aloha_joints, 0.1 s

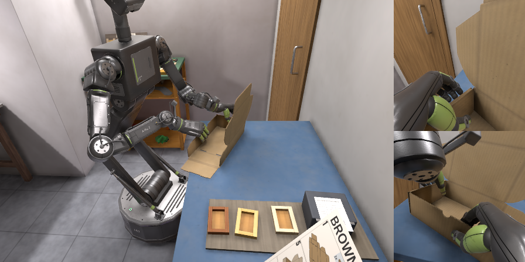R joints 25 44 -62 124 5 -48 79, 399 -39 39, 13 50 -86, 96 14 23, 0, tips 22 48 121, 20 59 125, 5 55 124, -13 50 120, -28 54 109. L joints 24 8 -46 99 -34 -94 106, 536 103 54, 55 -7 -83, -46 -86 -23, 41, tips 15 -19 124, 21 -76 125, 4 -75 125, -13 -75 122, -27 -77 109. Torso joints 426. Base. Camera 801 -939 694, -36 76 -54, 92 39 -6
[0.426, 0.137, -0.800, 1.729, -0.592, -1.642, 1.850, 0.43, 0.015, -0.019, 0.124, 0.021, -0.076, 0.125, 0.004, -0.075, 0.125, -0.013, -0.075, 0.122, -0.027, -0.077, 0.109, 0.435, 0.766, -1.089, 2.170, 0.089, -0.837, 1.370, 0.00, 0.022, 0.048, 0.121, 0.020, 0.059, 0.125, 0.005, 0.055, 0.124, -0.013, 0.050, 0.120, -0.028, 0.054, 0.109, 0.426, 0.000, 0.000, 0.000]

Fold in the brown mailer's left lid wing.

[0.397, 0.244, -0.752, 1.926, -0.451, -1.603, 1.768, 0.44, 0.015, -0.019, 0.124, 0.021, -0.076, 0.126, 0.004, -0.075, 0.125, -0.013, -0.076, 0.122, -0.027, -0.078, 0.109, 0.433, 0.755, -1.097, 2.144, 0.097, -0.844, 1.369, 0.00, 0.021, 0.078, 0.103, 0.020, 0.036, 0.115, 0.005, 0.046, 0.119, -0.012, 0.048, 0.120, -0.028, 0.054, 0.109, 0.426, 0.000, 0.000, 0.000]
